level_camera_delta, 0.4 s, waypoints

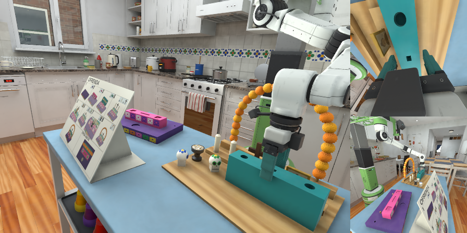R 279 275 444, 1 100 0, -75 1 -66, 74. Base. Camera 375, 2 30 95, 100 -6 0

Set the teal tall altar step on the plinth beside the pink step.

R501512500500500500500 B500500500
